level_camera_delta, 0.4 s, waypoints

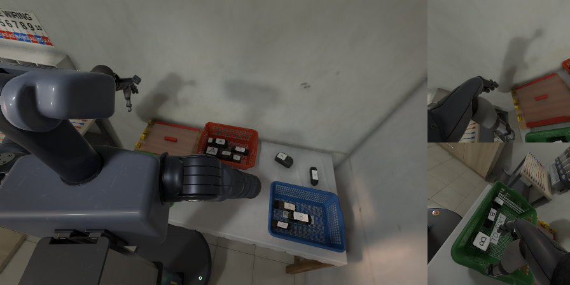R -217 903 411, 20 98 -6, -93 21 31, 79, tips 15 0 125, 24 93 126, 7 93 126, -10 40 66, -21 39 60. L -352 613 688, 0 100 0, 1 0 -100, 96, tips 15 12 123, 21 -106 124, 4 -106 125, -13 -107 122, -28 -104 102. Base. Camera 1780, 1 80 60, 100 -2 0

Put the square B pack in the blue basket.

R480543485498493500500t500501500i500500500m500500500r500500500l500500500 L500500500 B500500500
